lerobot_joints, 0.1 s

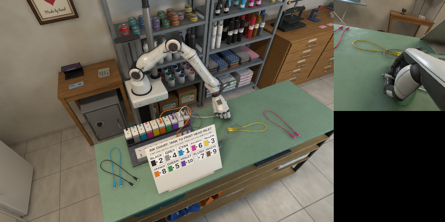R joints -61 46 99 -92 38 149, 492 556 849, 13 37 -92, 95 -31 1, 0, tips 24 51 155, 26 81 157, 9 61 106, -14 57 94, -31 56 85. Torso joints 584. Base. Camera 1256 -156 1960, -66 19 -73, 35 93 -7
{"j1.pos": -61.1, "j2.pos": 45.8, "j3.pos": 98.9, "j4.pos": -91.8, "j5.pos": 38.2, "j6.pos": 148.8, "grip.pos": 0, "thumb_x.pos": 24.4, "thumb_y.pos": 50.7, "thumb_z.pos": 154.8, "index_x.pos": 26.0, "index_y.pos": 81.3, "index_z.pos": 157.3, "middle_x.pos": 9.0, "middle_y.pos": 61.3, "middle_z.pos": 105.5, "ring_x.pos": -14.1, "ring_y.pos": 57.2, "ring_z.pos": 93.7, "little_x.pos": -30.7, "little_y.pos": 55.7, "little_z.pos": 84.6, "t1.pos": 584.4, "forward.pos": 0.0, "left.pos": 0.0, "turn_left.pos": 0.0}

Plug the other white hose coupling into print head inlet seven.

{"j1.pos": -61.1, "j2.pos": 45.8, "j3.pos": 98.9, "j4.pos": -91.8, "j5.pos": 38.2, "j6.pos": 148.9, "grip.pos": 0, "thumb_x.pos": 25.9, "thumb_y.pos": 62.1, "thumb_z.pos": 148.3, "index_x.pos": 28.0, "index_y.pos": 69.5, "index_z.pos": 149.7, "middle_x.pos": 9.0, "middle_y.pos": 61.3, "middle_z.pos": 102.0, "ring_x.pos": -14.1, "ring_y.pos": 57.2, "ring_z.pos": 90.7, "little_x.pos": -29.7, "little_y.pos": 56.2, "little_z.pos": 81.6, "t1.pos": 584.4, "forward.pos": 0.0, "left.pos": 0.0, "turn_left.pos": 0.0}
